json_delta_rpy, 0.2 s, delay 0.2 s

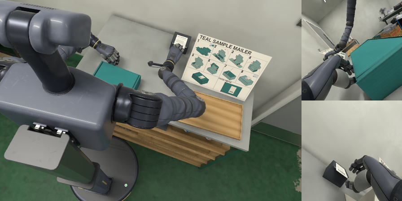R 680 -316 934, 73 -23 -65, 65 -8 76, 31, tips 15 24 125, 21 70 125, 4 70 125, -12 70 122, -28 72 109. L 523 37 880, -15 -48 -87, 26 83 -50, 11, tips 15 -34 125, 21 -59 125, 4 -60 126, -13 -60 122, -28 -62 109. Base. Camera -180 -250 1856, 47 1 -88, 20 -97 10

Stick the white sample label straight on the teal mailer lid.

{"right": {"position": {"x": 5.0, "y": -1.4, "z": -3.6}, "rotation": {"roll": 0.1, "pitch": -0.6, "yaw": 0.1}}}
